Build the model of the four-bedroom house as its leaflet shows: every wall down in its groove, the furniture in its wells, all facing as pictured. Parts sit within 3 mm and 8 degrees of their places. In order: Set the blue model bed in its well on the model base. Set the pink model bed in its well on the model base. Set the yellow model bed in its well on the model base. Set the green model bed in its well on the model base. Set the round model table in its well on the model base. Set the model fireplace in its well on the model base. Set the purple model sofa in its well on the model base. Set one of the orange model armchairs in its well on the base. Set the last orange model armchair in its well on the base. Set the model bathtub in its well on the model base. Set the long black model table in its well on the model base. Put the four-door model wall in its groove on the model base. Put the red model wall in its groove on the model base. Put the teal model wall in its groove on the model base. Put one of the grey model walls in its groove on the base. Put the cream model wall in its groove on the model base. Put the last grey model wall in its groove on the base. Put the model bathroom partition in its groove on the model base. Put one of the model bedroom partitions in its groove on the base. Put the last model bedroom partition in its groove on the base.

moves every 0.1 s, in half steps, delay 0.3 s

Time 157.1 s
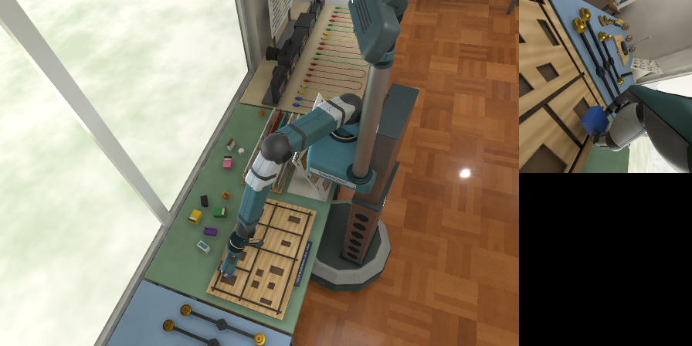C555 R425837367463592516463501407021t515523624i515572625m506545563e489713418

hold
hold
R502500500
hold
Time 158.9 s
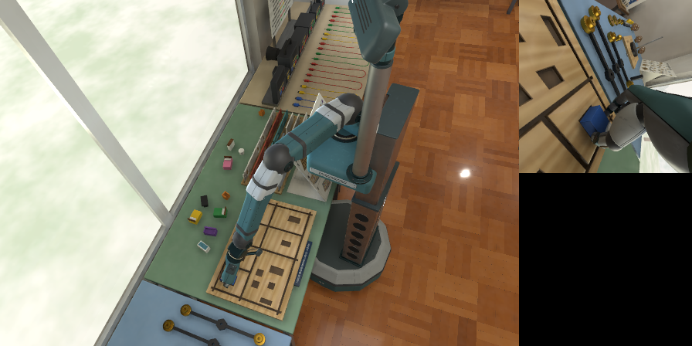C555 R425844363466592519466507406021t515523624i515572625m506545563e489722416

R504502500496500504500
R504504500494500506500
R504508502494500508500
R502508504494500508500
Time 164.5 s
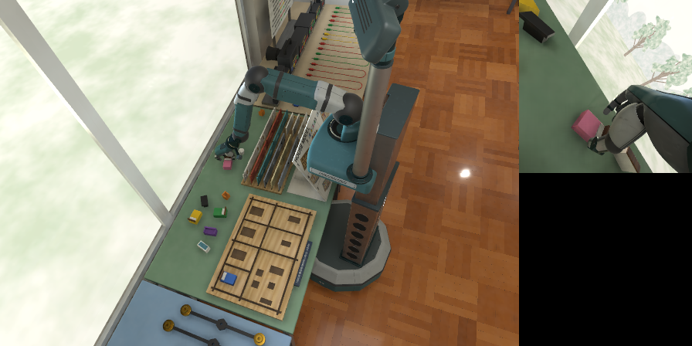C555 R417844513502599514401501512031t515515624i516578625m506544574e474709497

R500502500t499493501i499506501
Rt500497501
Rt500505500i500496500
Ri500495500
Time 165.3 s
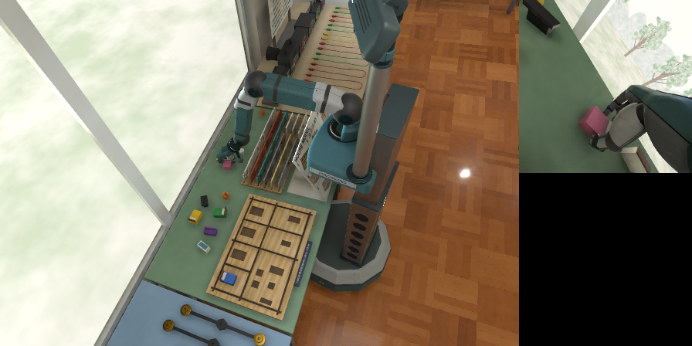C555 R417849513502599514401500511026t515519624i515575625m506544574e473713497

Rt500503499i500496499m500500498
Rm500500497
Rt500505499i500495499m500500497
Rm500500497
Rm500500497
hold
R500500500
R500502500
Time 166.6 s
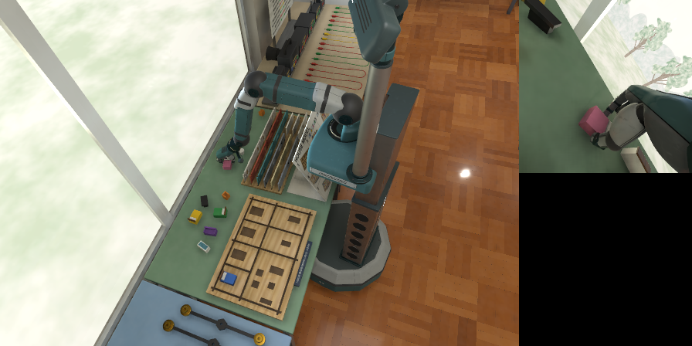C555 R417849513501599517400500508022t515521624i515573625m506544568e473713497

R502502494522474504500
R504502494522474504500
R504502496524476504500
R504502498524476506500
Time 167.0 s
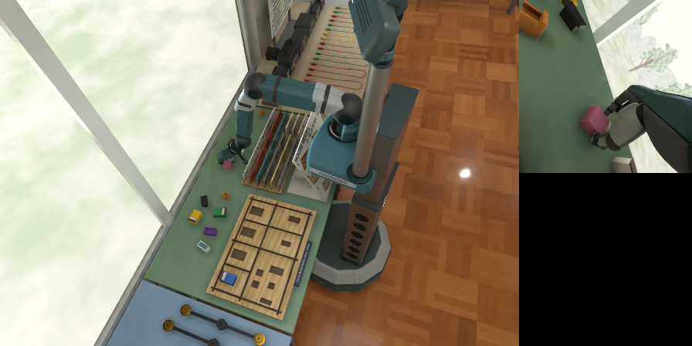C555 R417849513496595532401500488022t515521624i515573625m506544568e473714496

R504504498524478508500
R504504498524480510500
R502502498522482510500
R502502498514488506500
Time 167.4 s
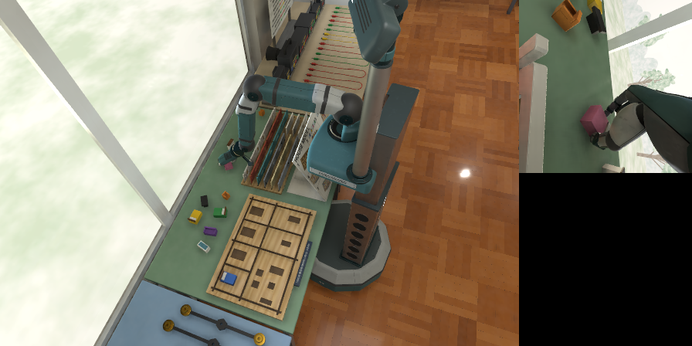C555 R417849512486588546405500470022t515521624i515573625m506544568e472716494

hold
hold
hold
Rt500509499i501491499
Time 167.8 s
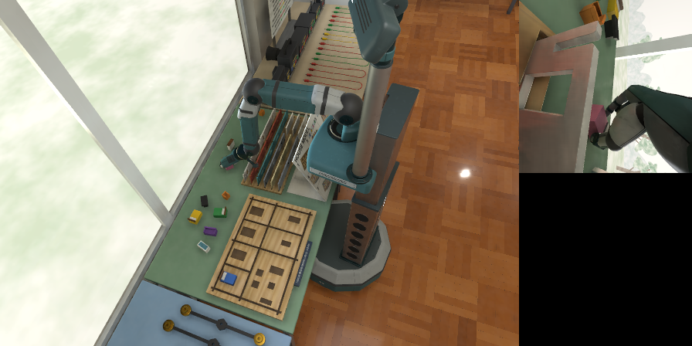C555 R417849512474579556409500458022t515521624i515573625m506544568e471719494

R500496498t501516497i502485497m500500499
R502478494500498500500t502520496i503481496m500500497
R504458484
R514454454500492500500t501519495m500500497
R524458422500484500500i502481495m500501498
R532464400500480500500m500501498
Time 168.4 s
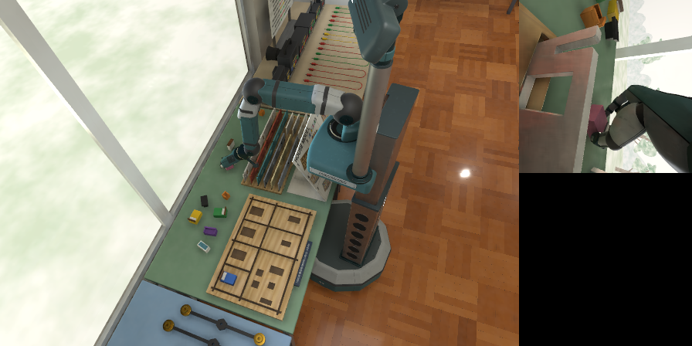C555 R418848512474579556409500458021t515522624i515572625m506544567e472717493

R536464388500478500500
R536470384500476500500
R536474380500474500500
R537484376500472500500
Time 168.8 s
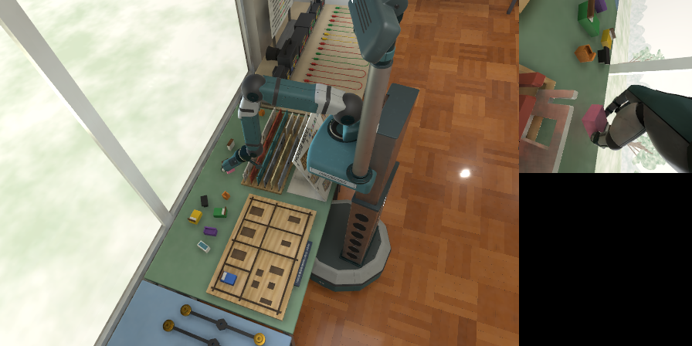C555 R422838497468578553414500449021t515523624i515572625m506545564e472707484

R537490376500472500500
R537494376498470500500
R537498376498470498500
R537508376500470498500
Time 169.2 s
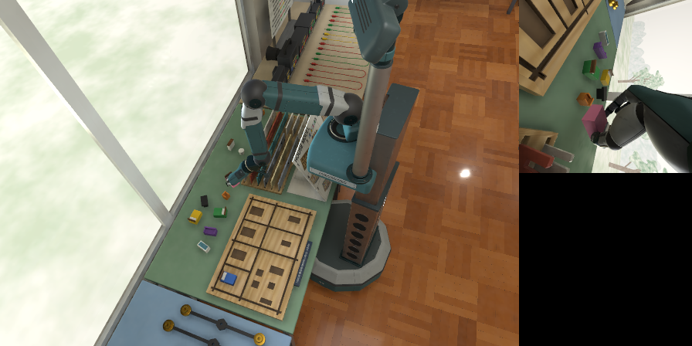C555 R429833472459578546425500433021t515523624i515572625m506545563e473701469

R537514376500470500500
R537520376498470500500
R536524382498472500500
R532524398498476500500
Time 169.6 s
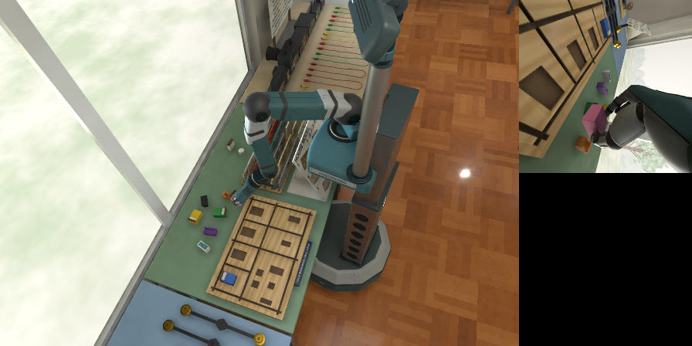C555 R437833446450579536441501419021t515523624i515572625m506545563e476700452

R526520414500480500500
R520524444500486498500
R512524468
R506516488498498500500
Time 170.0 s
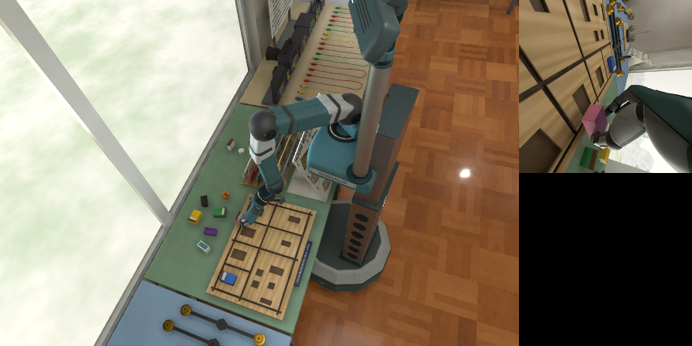C555 R443837422444579525459500409021t515523624i515572625m506545563e480705436

R502506494
hold
hold
hold
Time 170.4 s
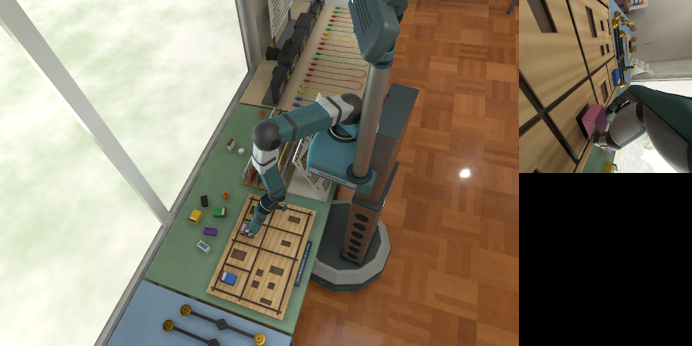C555 R445841414443579522465500406021t515523624i515572625m506545563e482709430

R498502500504500494500
R496504500508500490500
R494504500508500490500
R496502500506500492500
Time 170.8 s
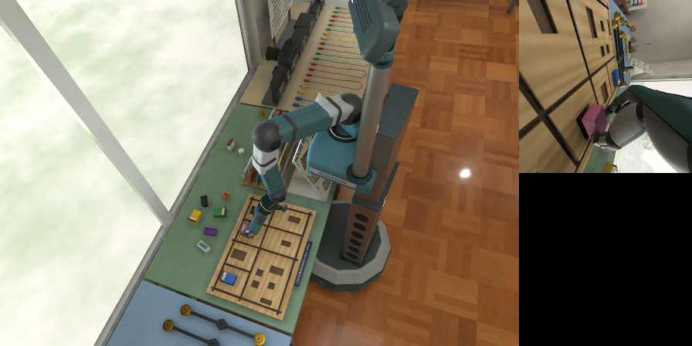C555 R446842414443579522465500406021t515523624i515572625m506545563e482709430

R498504500502500494500
R500506500
R500506500
R500504500500500500500
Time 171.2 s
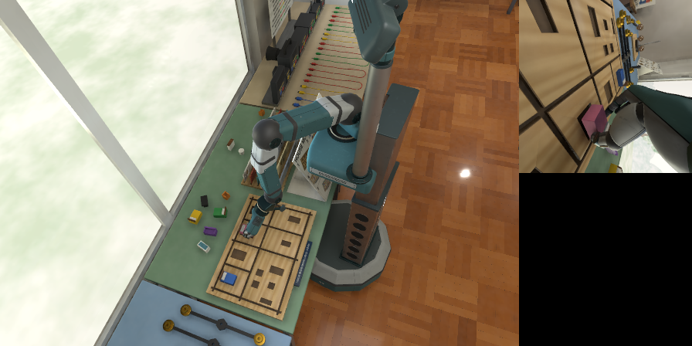C555 R445843414448582525466507406021t515523624i515572625m506545563e482707431

R500504498
R502502496500498500500
R502502496
R504502496498498502500
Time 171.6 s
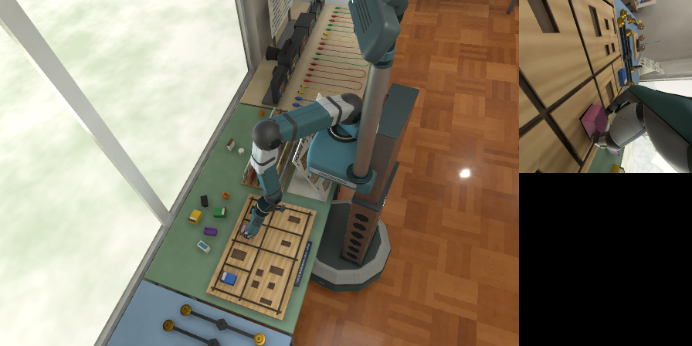C555 R445844414449582525465508406021t515523624i515572625m506545563e482708430

R504504498496498506500
R504506500496498508500t503519495m500500499
R504506502494500510500
R502506502494500510500
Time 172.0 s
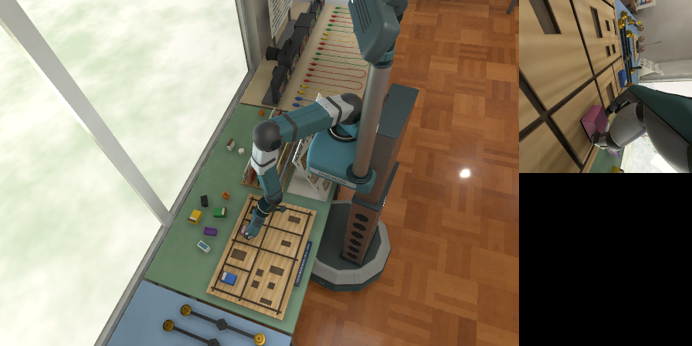C555 R445844413448582524466506406021t514522624i515571625m506545563e482709430

R502508502496500506500
R500508502498500504500
R500504502
hold
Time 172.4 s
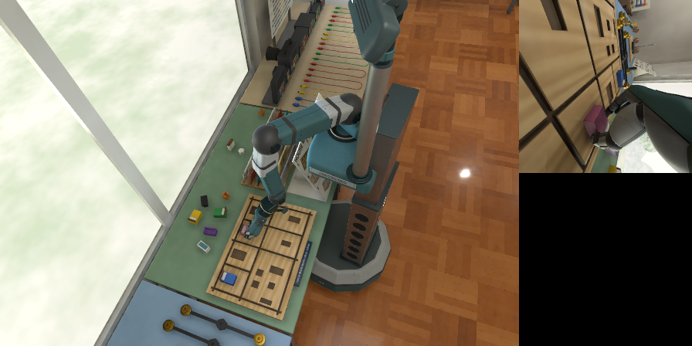C555 R446846413442579522466501406021t515522624i515571625m506545563e481713429

hold
Rt502515497i502486497
R500500500t501505499i501495499
Rt500499500i500501500
Rt500497500i500503500
Rt500495500i500505500
Rt500495500i500505500m500499505
Ri500503500m500499506
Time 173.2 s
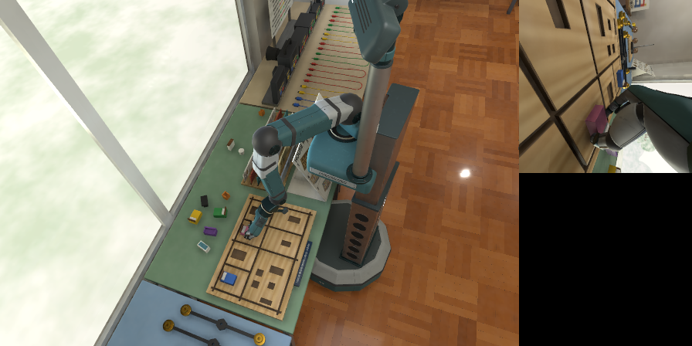C555 R445846413441578521466500406024t515520624i515573625m506545563e481714429

Rt500499500m500501507
R500498502m500500506
Rm500500505
Rm500499504
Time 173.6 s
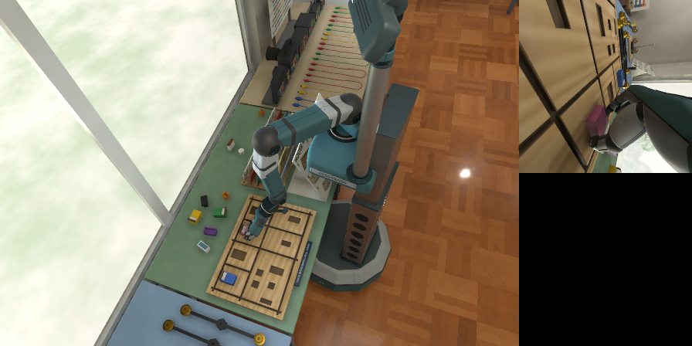C555 R445846414441578521466500406030t515516624i515577625m506544567e481714429

hold
hold
R496474502t500488500i500512500
R488452504500502500500t500486500i500514500
R456456510498508498500
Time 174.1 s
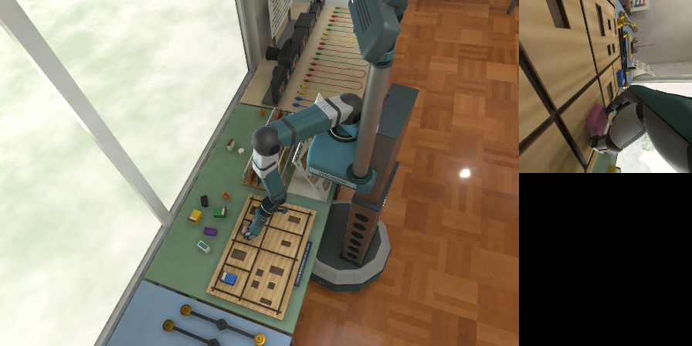C555 R445846414441578521466500406030t515516624i515577625m506543574e481714430

R420476518498516496500t501494500
R390492526498518496500
R374500533498520496500
R370502541498520496500
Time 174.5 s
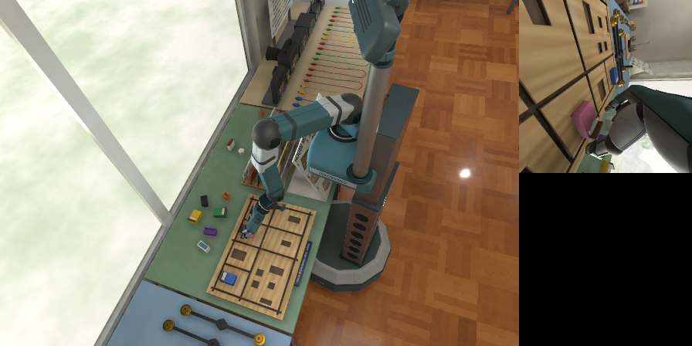C555 R441839415442578523463500407048t514504624i515590625m506543574e481707432

R372502547498520496500
R376502553498520496500
R382504556498520498500
R398504554498518498500
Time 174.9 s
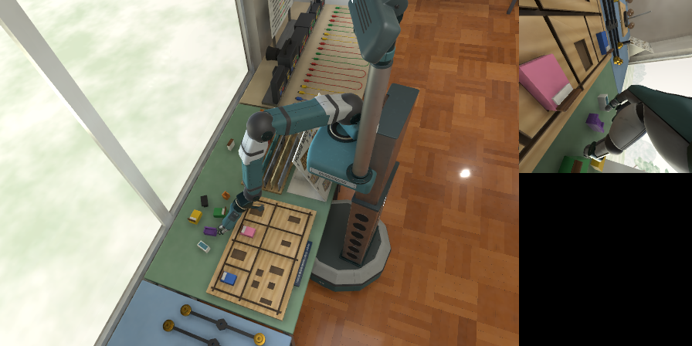C555 R416839421448580530450500413051t515502625i515591625m506543574e477709441

R414502546498514498500
R436500532498510500500
R458500520500506500500
R480500512
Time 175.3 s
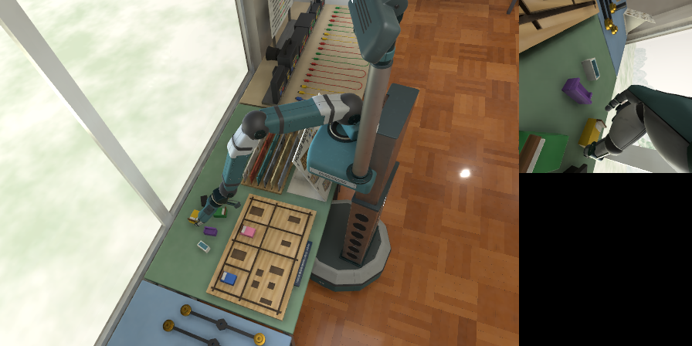C555 R392840433456582535438500421051t515502625i515591625m506543574e472717450

hold
hold
R500500500
hold
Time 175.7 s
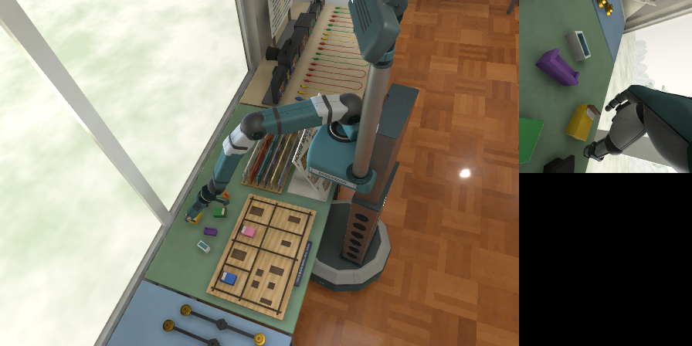C555 R382840438458583537435501424051t515502625i515591625m506543574e470722454

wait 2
R500520498
R500540498
R502546498
R500536500
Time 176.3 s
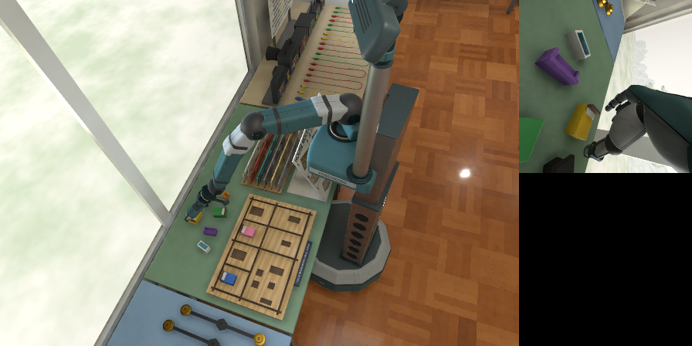C555 R382840438458583537435500424051t515502625i515591625m506543574e470722454

R500518500500500502500
R500506500
hold
hold
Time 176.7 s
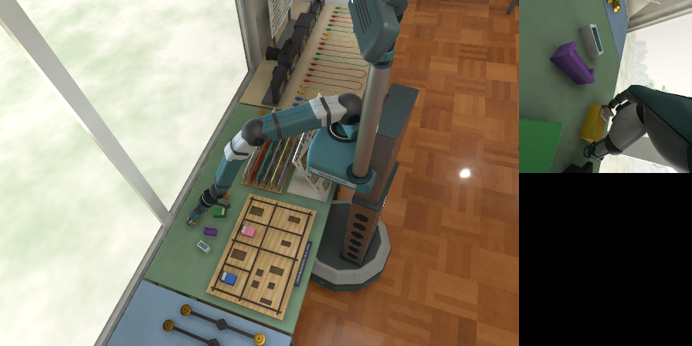C555 R382849438458583537435500424051t515502625i515591625m506543574e470730454

Rt500504500i501495500
hold
Rt500504500i500495500
Rt500504500i500494500
Rt500504500i500494500
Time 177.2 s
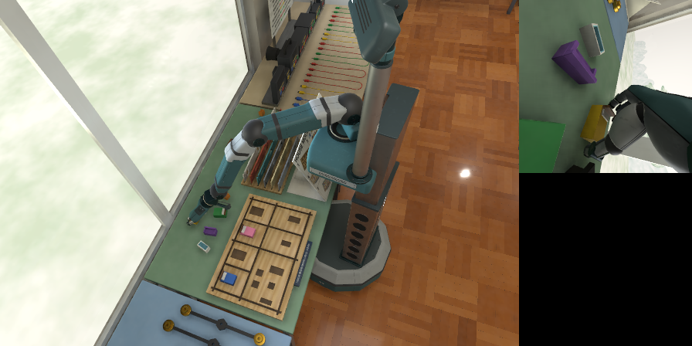C555 R382849438457583537435500424048t515503625i515589625m506543574e470731454

Rt500504500i500495500
Rt500501500i500499500
Rt500503500i500497500m500500498
Rm500500497
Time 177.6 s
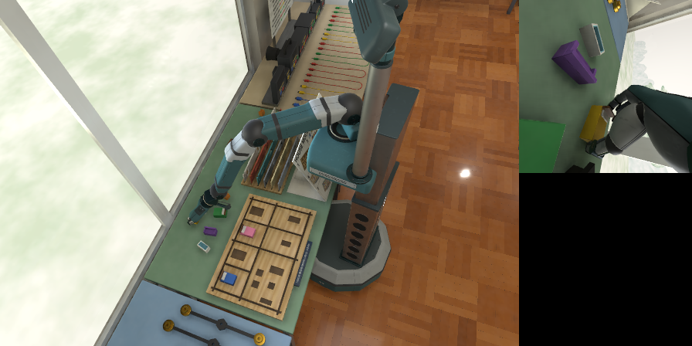C555 R382849438457583537435500424041t515507625i515583625m506543574e470731454

Rt500504500i500496500m500500497
Ri500495500m500500497
Rm500500497
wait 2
R502500500
R502500500498502498500
R498500500492510492500
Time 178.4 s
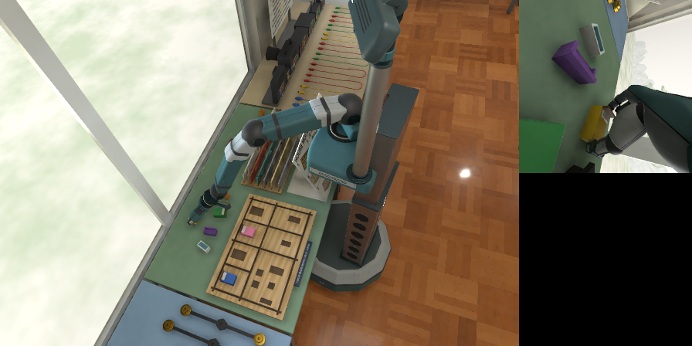C555 R382849438457583537435500424040t515508624i515582625m506544569e470731454

R496498502486518484500
R496498502482522480500
R496498502480524482500
R496498502480526484500
R496498504482526486500
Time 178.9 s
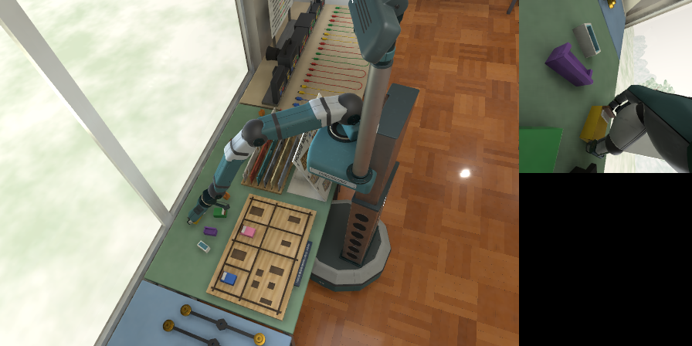C555 R382849438465587535430500429040t515508624i515582625m506543568e470731454

R496498504482526488500
R496500504482526488500
R496498502480528490500
R498498502480528490500
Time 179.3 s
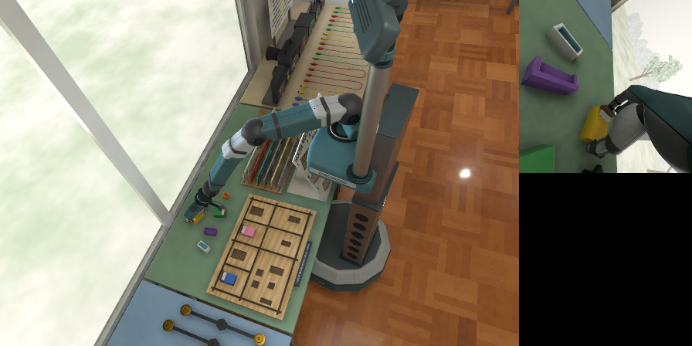C555 R382849438482595527418500443040t515508624i515581625m506543568e469731455

R498498504480528492500
R498500504480528494500
R498500504480528494500
R498500504480528494500
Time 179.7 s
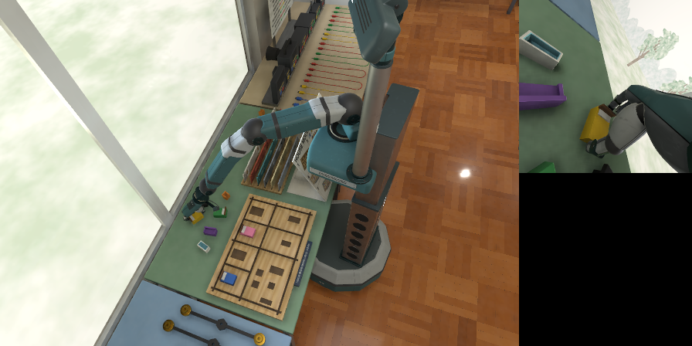C555 R382849438494599515408500461040t515508624i515581625m506543568e469732456

R500500506480528496500
R500500506480528498500t500505500
R500500506480528498500
R500500504478528500500
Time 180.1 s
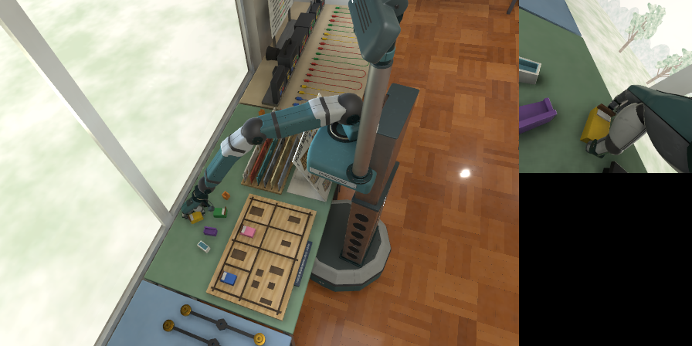C555 R381849438500600501402500482040t515508624i515581625m506543568e469733457

R500500504478528502500
R502502504480528502500
R502502504478526502500
R502500504480524504500
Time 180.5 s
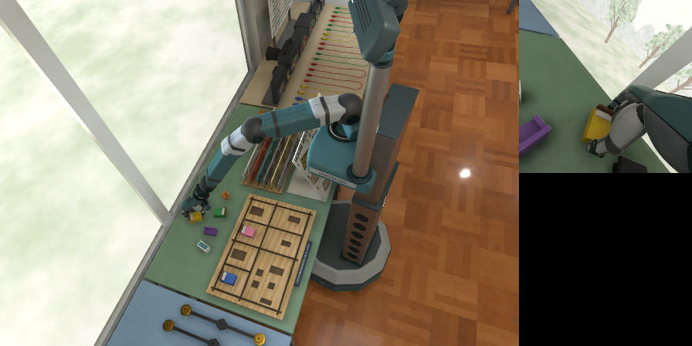C555 R381849439499599486400500503039t515508624i515581625m506543568e469732458

R502500504488516502500
hold
hold
hold
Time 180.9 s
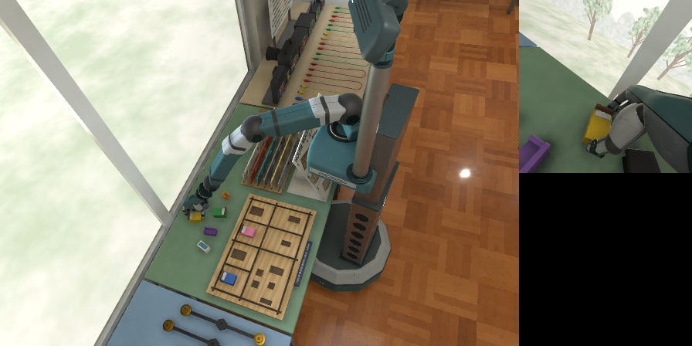C555 R381849439493595471403500522039t515508624i515581625m506543568e469732459

hold
R500500500500500500500
hold
hold
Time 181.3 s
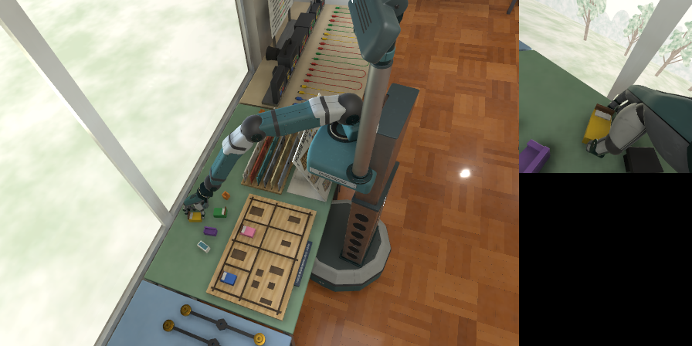C555 R381849439492595469403500525039t515508624i515581625m506543568e469731459

Rt501509500i501492500
R502496500t501515499i501485498m500501499
R502476496t502519498i502481497m500500497
R506452486498500500500
R516438460496498502500t501520498i502481497m500500497
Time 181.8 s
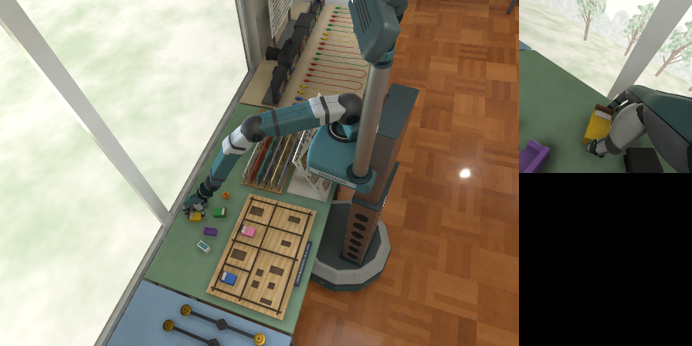C555 R381849439492595469403500525039t515509624i515581625m506543568e469732459

R526436436494496502500m500501497
R528440426492496500500
R526448428494496498500
R522460444494496498500
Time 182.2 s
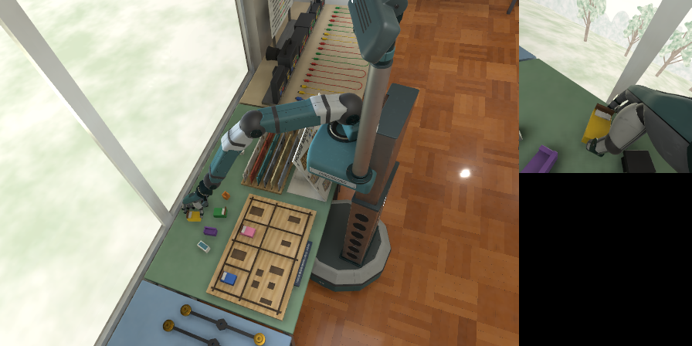C555 R383841435492594468403500524037t516510624i516580625m506544565e469723458

R516474462496498500500
R508488480
R502494492
hold
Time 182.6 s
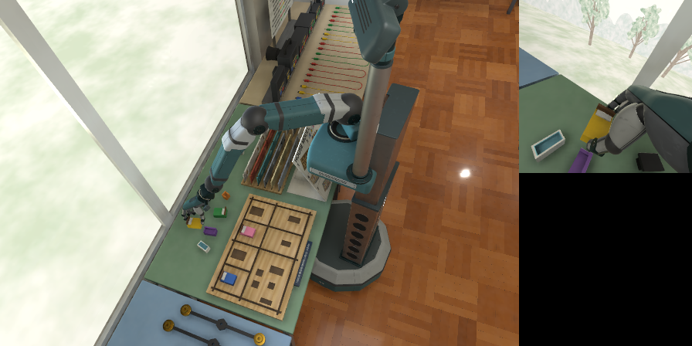C555 R388830421493593463402501522037t515510624i516579625m506545563e473712451

hold
hold
hold
B499500497
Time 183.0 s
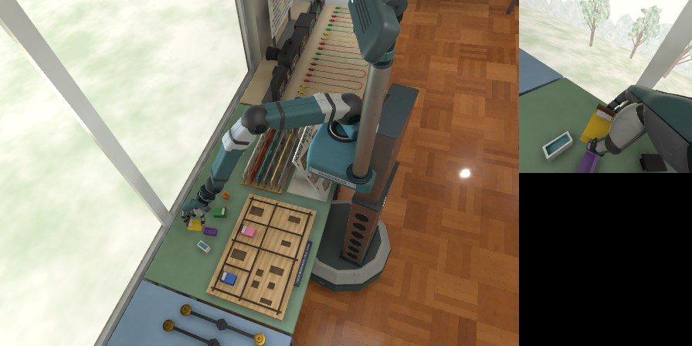C555 R389828419493592462402501521037t515510624i516579625m506545563e473710450

R500500500500500500500 B495500489
B490500478
R502498502 B485500467
R502498502 B480501457
R500500502 B475501447
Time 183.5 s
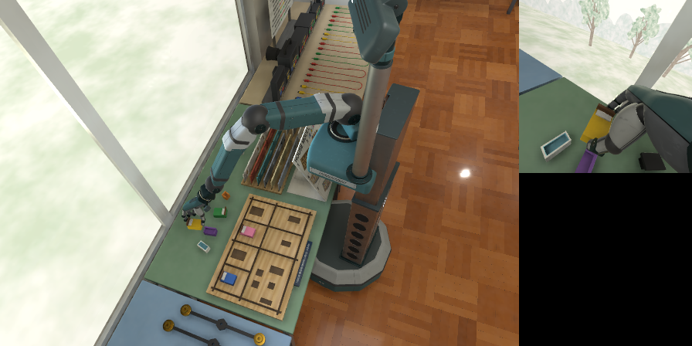C555 R389828421492592462403501522037t515510624i516579625m506545563e474710451

R500500502 B471501440
B468502433
R500498502 B467502427
B465502424
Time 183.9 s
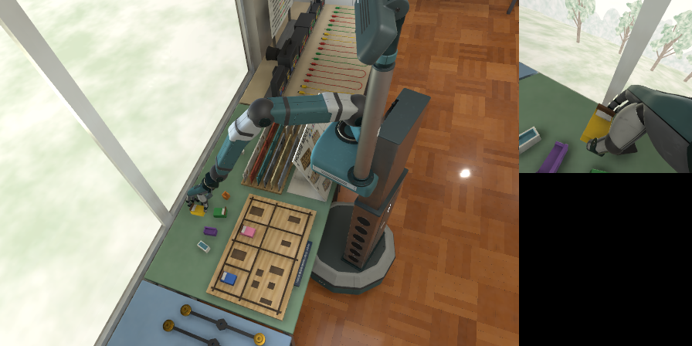C555 R392828440487592463406501535037t515510624i516579625m506545563e479710459

B465502422
B465503421
B466503423
R501500502 B468502429
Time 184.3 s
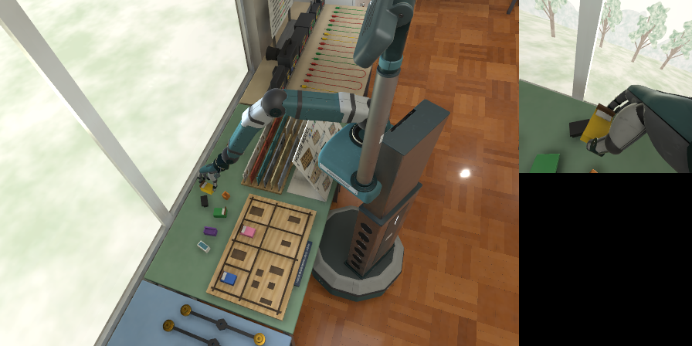C555 R402828469480592467416501554037t515510624i516579625m506545563e492710469

B470502436
B473502442
R500500500 B478501451
B483501462
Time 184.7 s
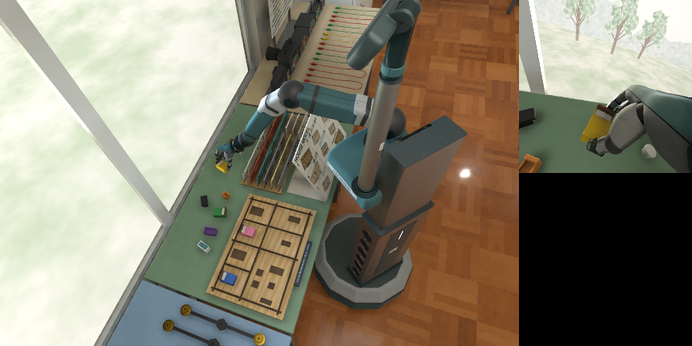C555 R419828497473592472430501572037t515510624i516579625m506545563e506710477

B488501471
R500500500 B493501482
R499500499 B495501495
R499500499 B489500510
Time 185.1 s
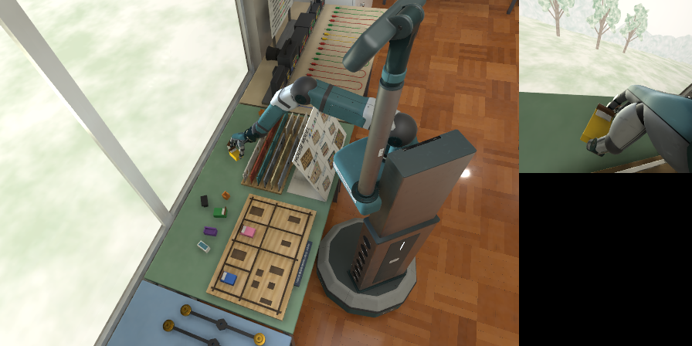C555 R434828513469592477442501581037t515510624i516579625m506545563e517710479

B477500528
R500496494t502520498 B464499547
R502496493 B454498562
R500496494 B448497571
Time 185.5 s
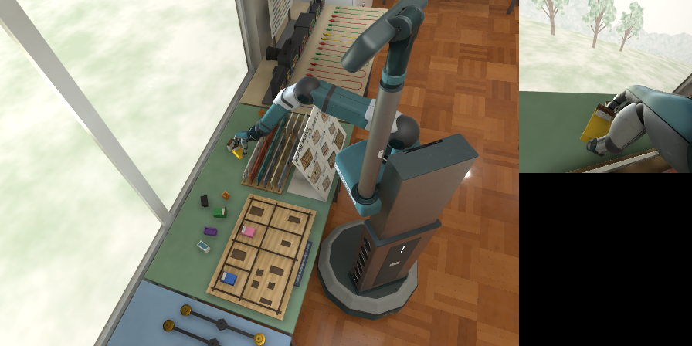C555 R436829513469592477443501582037t515510624i516579625m506545563e519710477

B444496574
B445496572
B452497563
B461497551
